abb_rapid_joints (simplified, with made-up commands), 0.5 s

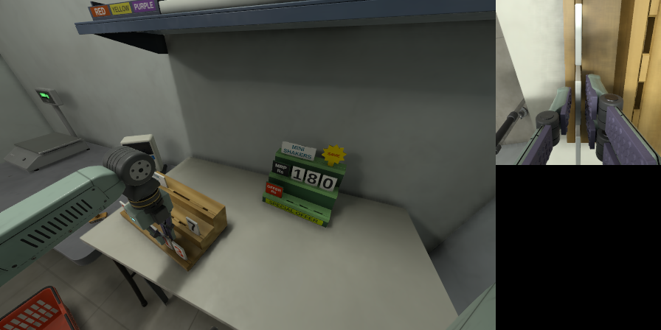R joints -74 101 72 125 71 98 -87, 591 58 918, 0 0 -100, 54 -84 0, 14. Torso joints 606. Base. Camera 236 -38 1354, 75 -36 -56, -43 -90 0
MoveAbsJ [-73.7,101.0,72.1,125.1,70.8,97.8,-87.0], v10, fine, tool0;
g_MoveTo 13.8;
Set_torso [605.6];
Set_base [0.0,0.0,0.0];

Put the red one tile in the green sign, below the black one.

g_MoveTo 0.0;
Set_base [0.0,0.1,0.0];
